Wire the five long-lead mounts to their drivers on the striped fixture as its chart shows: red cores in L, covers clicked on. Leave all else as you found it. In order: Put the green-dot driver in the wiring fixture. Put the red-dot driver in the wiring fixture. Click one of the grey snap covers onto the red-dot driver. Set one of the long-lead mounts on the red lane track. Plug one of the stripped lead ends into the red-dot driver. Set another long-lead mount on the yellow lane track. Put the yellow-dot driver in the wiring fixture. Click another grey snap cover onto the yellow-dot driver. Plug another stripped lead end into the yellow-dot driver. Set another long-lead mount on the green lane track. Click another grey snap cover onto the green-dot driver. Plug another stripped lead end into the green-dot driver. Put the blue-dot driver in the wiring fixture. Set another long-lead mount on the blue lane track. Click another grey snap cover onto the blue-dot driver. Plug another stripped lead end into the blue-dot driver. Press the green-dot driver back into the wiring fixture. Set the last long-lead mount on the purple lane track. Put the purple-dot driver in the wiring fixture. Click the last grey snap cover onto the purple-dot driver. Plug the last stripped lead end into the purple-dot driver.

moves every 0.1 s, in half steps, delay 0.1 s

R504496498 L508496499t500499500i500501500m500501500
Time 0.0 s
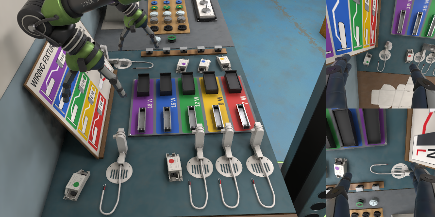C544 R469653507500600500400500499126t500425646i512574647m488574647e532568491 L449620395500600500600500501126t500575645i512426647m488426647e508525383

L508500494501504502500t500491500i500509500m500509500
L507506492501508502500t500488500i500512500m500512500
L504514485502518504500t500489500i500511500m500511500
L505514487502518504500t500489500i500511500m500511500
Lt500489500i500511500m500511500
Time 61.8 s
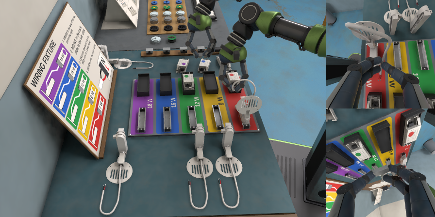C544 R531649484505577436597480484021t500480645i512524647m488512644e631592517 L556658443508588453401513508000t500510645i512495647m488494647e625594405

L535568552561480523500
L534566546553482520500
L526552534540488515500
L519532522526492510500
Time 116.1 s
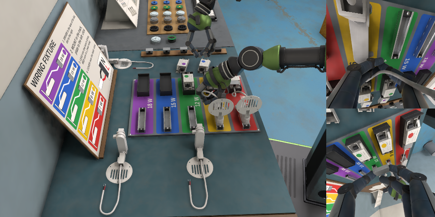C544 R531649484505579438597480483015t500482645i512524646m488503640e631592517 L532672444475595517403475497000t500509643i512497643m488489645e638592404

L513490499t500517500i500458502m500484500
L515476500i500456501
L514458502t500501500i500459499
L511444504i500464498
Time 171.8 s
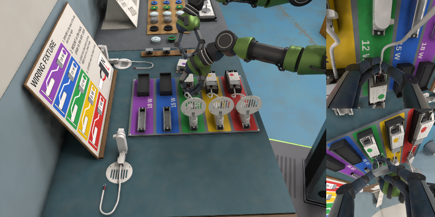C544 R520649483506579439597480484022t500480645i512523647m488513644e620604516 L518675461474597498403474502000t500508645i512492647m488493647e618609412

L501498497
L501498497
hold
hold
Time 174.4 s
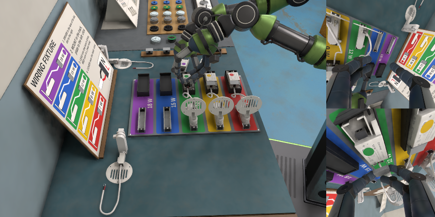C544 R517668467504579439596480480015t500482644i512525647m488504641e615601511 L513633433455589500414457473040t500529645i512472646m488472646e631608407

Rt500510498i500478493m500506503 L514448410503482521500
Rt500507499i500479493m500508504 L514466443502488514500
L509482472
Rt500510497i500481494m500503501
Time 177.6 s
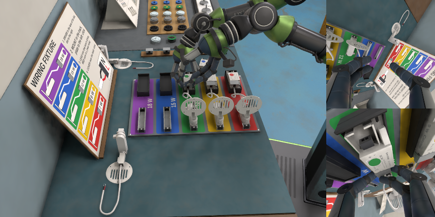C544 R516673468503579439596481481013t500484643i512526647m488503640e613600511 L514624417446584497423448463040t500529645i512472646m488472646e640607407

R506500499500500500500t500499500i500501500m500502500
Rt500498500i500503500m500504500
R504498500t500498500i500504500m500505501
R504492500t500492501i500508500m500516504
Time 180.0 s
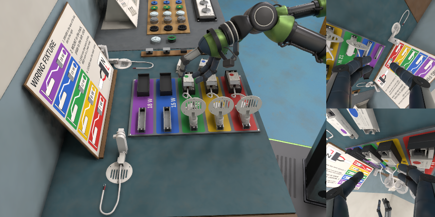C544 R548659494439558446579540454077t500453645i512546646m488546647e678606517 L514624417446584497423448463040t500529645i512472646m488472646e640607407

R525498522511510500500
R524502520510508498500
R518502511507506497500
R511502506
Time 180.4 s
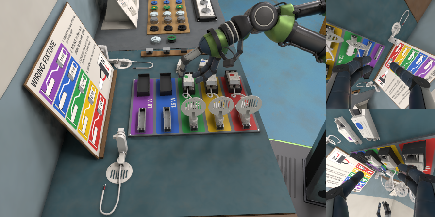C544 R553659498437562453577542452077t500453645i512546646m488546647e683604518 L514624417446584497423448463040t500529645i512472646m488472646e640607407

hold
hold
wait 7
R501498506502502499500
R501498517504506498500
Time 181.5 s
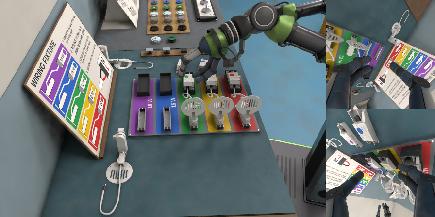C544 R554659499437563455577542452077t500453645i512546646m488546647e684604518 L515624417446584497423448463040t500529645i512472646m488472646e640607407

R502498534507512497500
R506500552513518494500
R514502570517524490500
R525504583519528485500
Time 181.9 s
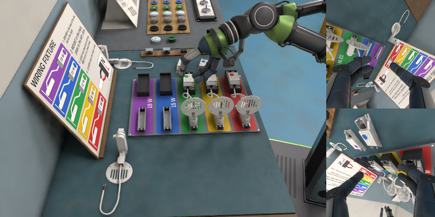C544 R554659504435566461574543449077t500453645i512546646m488546647e685604517 L514624417446584497423448463040t500529645i512472646m488472646e640607407

R536510589521528478500
R553516588521526469500
R567520580520522462500
R578522566518516457500
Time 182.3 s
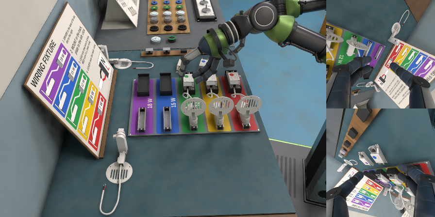C544 R559661518439576479571541442077t500453645i512546646m488546647e689602515 L515624417446584497423448463040t500529645i512472646m488472646e640607407

R588522548514508454500
R591520531510498454500
R590514514504490456500
R583508500500484461500
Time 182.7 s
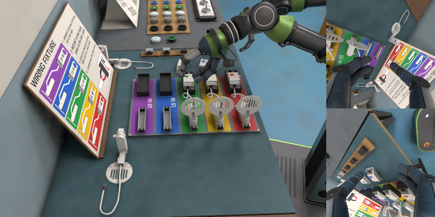C544 R574665528459591490576528441077t500453645i512546646m488546647e693600511 L515624417446584497423448463040t500529645i512472646m488472646e640607407

R572502489498482466500
R560500486497480473500
R544498486497482479500
R530498489497486488500
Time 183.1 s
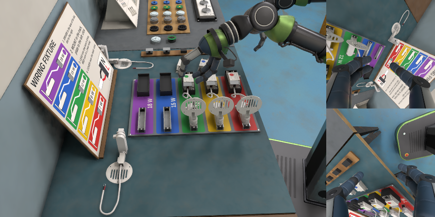C544 R587666527479597486585511448077t500453645i512546646m488546647e696598507 L515624417446584497423448463040t500529645i512472646m488472646e640607407

R516498493
hold
R502498499499500498500
hold
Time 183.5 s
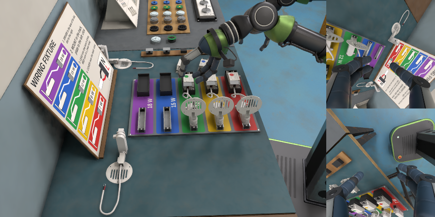C544 R591666525485598484588506453077t500453645i512546646m488546647e697598506 L515624417446584497423448463040t500529645i512472646m488472646e640607407

hold
hold
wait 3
R500502500
hold
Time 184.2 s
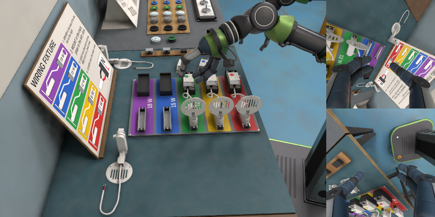C544 R591666526486598484588505453077t500453645i512546646m488546647e697598506 L515624417446584497423448463040t500529645i512472646m488472646e640607407

hold
hold
B501500501
B509502505
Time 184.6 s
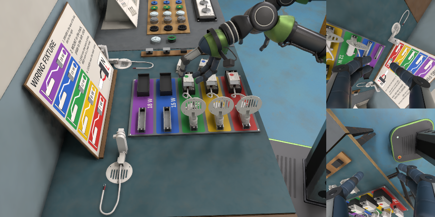C544 R591666526486598484588505453077t500453645i512546646m488546647e696598506 L515624417446584497423448463040t500529645i512472646m488472646e640607407

B522506513
R496500500 B536510522
B546513529
B552515533
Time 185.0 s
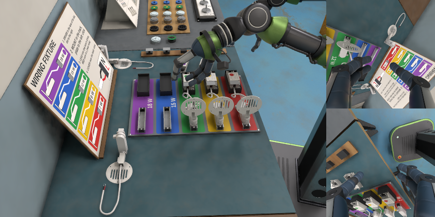C544 R577666523486598483590506458077t500453645i512546646m488546647e686598508 L507623411445583494425448460040t500529645i512472646m488472646e633607407

B554515533
B550514531
B542512527
B530509520
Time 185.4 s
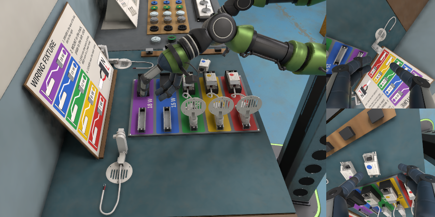C544 R546666516489598482594504467077t500453645i512546646m488546647e657598512 L486624398447584489429449452040t500529645i512472646m488472646e615607406

B517505511
hold
hold
hold
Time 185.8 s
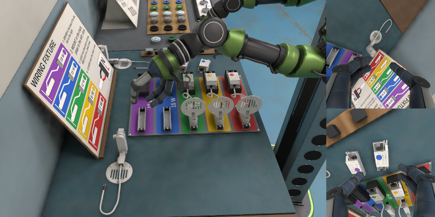C544 R538666512489598482595505469077t500453645i512546646m488546647e647598512 L482624393447584488430449450040t500529645i512472646m488472646e609606404

hold
hold
hold
hold
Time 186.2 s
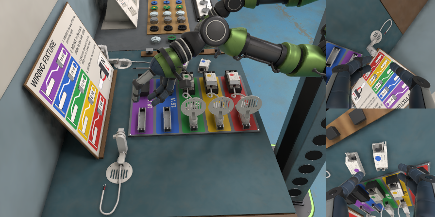C544 R539666513489598482595505469077t500453645i512546646m488546647e646598512 L483624393447584487430448450040t500529645i512472646m488472646e608607405

hold
hold
R503504501
R503512503
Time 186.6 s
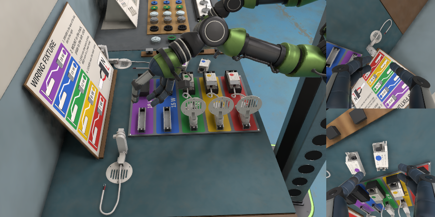C544 R539666513489598482595505469077t500453645i512546646m488546647e646598512 L482624393447584487430448450040t500529645i512472646m488472646e608607405

R504524505
R507532506
R508532503
R505522502
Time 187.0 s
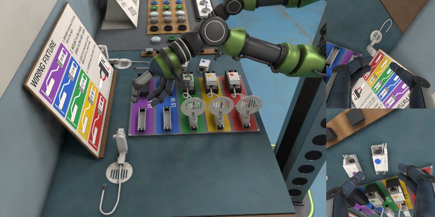C544 R539670513489598482595505469077t500453645i512546646m488546647e646598511 L482624393447584487430448450040t500529645i512472646m488472646e608607405

R504512500
R503504501
hold
hold
hold
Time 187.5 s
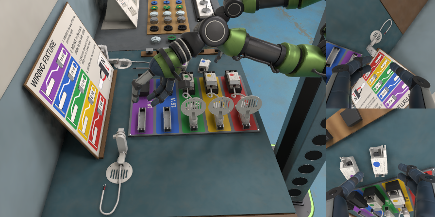C544 R540672513489598482595505469077t500453645i512546646m488546647e646598511 L482624393447584487430448450040t500529645i512472646m488472646e608607405

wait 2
R500502500t500505500i500495500m500495500
R498508501
R496518502t500505500i500495500m500495500
R496528502t500505500i500495500m500495500
R496534502t500505500i500495500m500495500
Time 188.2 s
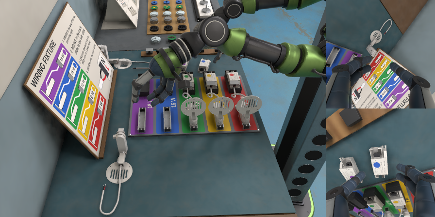C544 R540674514489598482595505469068t500457645i512542646m488541647e646598511 L482624393447584487430448450040t500529645i512472646m488472646e608607405

R498534501t500505500i500495500m500495500
R498526501t500505500i500495500m500495500
R502518499t500505500i500495500m500495500
Rt500505500i500495500m500495500
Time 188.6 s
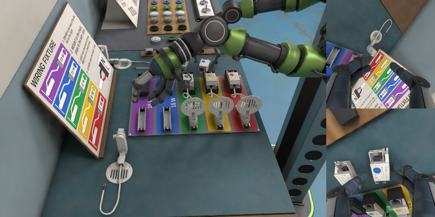C544 R539679514489598482595505469057t500462645i512537646m488536647e644599511 L482624393447584487430448450040t500529645i512472646m488472646e608607405

Rt500505500i500495500m500495500
Rt500505500i500495500m500495500
Rt500505500i500495500m500495500
Rt500505500i500495500m500495500
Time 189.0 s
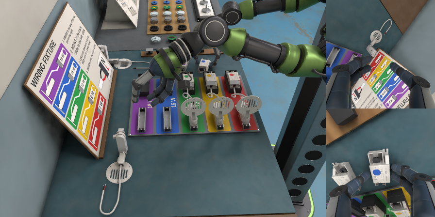C544 R539680514489598482595505469046t500468645i512532646m488531647e643599511 L482624393447584487430448450040t500529645i512472646m488472646e608607405

Rt500505500i500495500m500495500
Rt500505500i500495500m500495500
R500498500t500499500i500495500m500499500
R500494500t500506498i500496499m500495498
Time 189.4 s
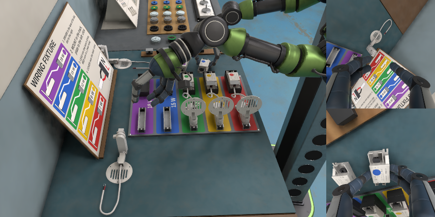C544 R539680514489598482595505469037t500472646i512527647m488527647e644599511 L482624393447584487430448450040t500529645i512472646m488472646e608607405

R500484500t500519493i500487496m500485495
R497464499t500530487i500479493m500478492
R489446494501498502500t500531486i500477491m500476491
R463430482499494503500i500476491m500475491
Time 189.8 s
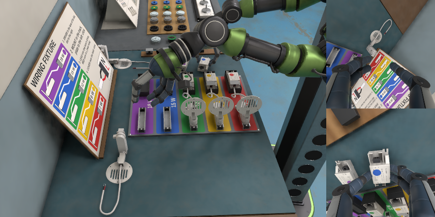C544 R539677514489598482595505469034t500475644i512526646m488526646e644599511 L482624393447584487430448450040t500529645i512472646m488472646e608607405

R436426465498488505500t500529488
R407434441498480505500
R389448421497476503500
R380468405499474503500
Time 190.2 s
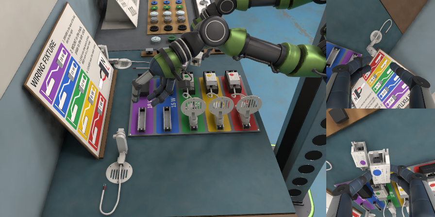C544 R528665507488597480597507477034t500475644i512526646m488526646e639601515 L483624393447584487430448450040t500529645i512472646m488472646e608607405

R378484395498474501500
R380500390500474500500
R387512391501476497500
R407522406503482497500
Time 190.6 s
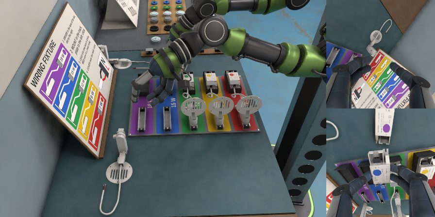C544 R507663490491597479599507491034t500475644i512526646m488526646e617608518 L482624393447584487430448450040t500529645i512472646m488472646e608607405

R433528429503486497500
R461526458501492497500
R484518479
R497510493
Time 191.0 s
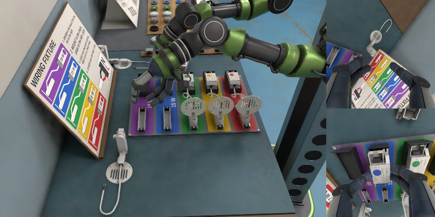C544 R496668479495598480600505499034t500475644i512526646m488526646e600609514 L482624393447584487430448450040t500529645i512472646m488472646e608607404

hold
hold
hold
hold
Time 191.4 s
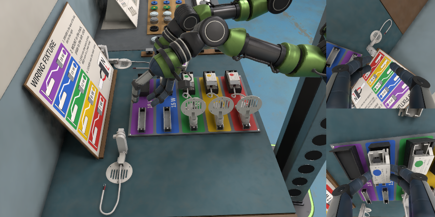C544 R496669478495598479600505500034t500475644i512526646m488526646e599609514 L482624393447584487430448450040t500529645i512472646m488472646e608607405

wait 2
R503500501
R503502501501500497500
R501506502502500495500
R501510502503498492500
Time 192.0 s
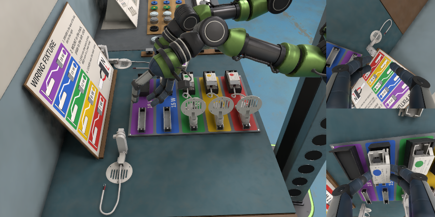C544 R496669478495598479600505499034t500475644i512526646m488526646e599609514 L482624393447584487430448450040t500529645i512472646m488472646e608607405

R502514504503498492500
R502514505
R504512505
R503508503
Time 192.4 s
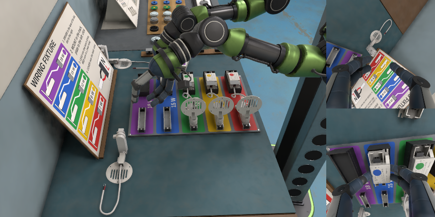C544 R496672478500598481600501500034t500475644i512526646m488526646e596609513 L482624393447584487430448450040t500529645i512472646m488472646e608607405

R503508503
hold
R501506502
Rt500528489i500475490
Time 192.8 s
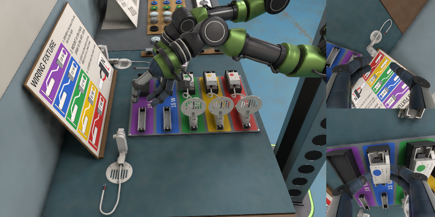C544 R496673479500598481600500500034t500475644i512526646m488526646e596609513 L482624393447584488430448450040t500529645i512472646m488472646e608607404

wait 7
Rt500515496i500487496m500487497
Rt500499500i500499500m500499500
Ri500501500m500501500
Ri500499500m500499500
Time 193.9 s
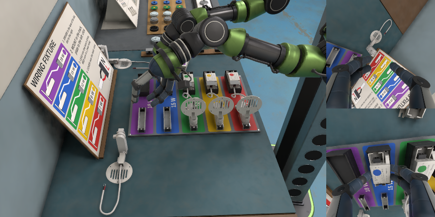C544 R496673479500598481600500500036t500473644i512527647m488527647e596609513 L482624393447584488430448450040t500529645i512472646m488472646e608607405

Rt500502500i500499500m500499500
R503496501
R501486502i500498500
R501470502498502501500t500502499m500497499
R491458509496510502500t500503499i500497499
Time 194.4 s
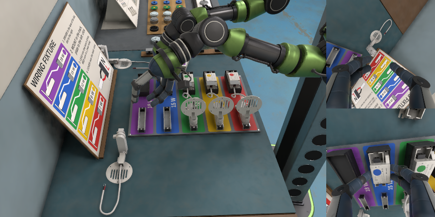C544 R496672479500598481600500500038t500473645i512528647m488528647e596609513 L482624393447584488430448450040t500529645i512472646m488472646e608607405

R476452520494522505500
R455454536490540511500i500496499m500497499
R435460551483558516500
R421470564479570521500t500504499m500496499
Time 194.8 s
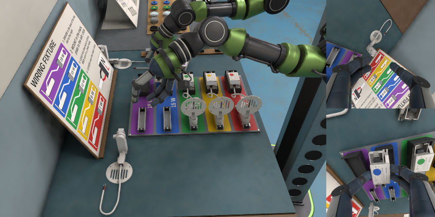C544 R491665482493597477599504485037t500473644i512527647m488527646e596609514 L482624393447584488430448450040t500529645i512472646m488472646e608607405

R413478575476576524500i500496499
R410484578474576525500
R409488581473576528500t500505499
R408490583472576530500i500496499
